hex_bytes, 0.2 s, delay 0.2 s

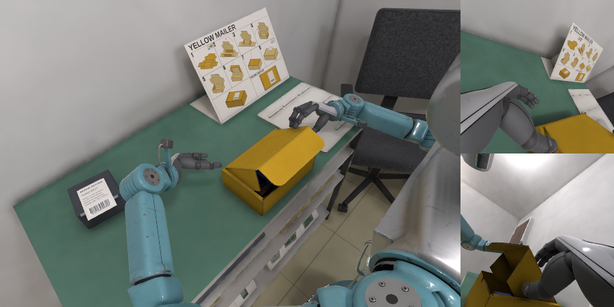R 172 548 593, -70 39 -59, -51 -86 5, 46, tips 15 16 125, 21 77 125, 4 77 125. L -90 547 489, 86 36 35, 49 -48 -73, 76, tips 15 -1 124, 21 -92 125, 4 -92 125. Base. Camera 1471, -4 73 68, 100 6 0

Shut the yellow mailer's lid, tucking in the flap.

80080080080080080087780080080080080080080080080087C7B59F77EF7FF7E834C800800800800800800800800800800800800
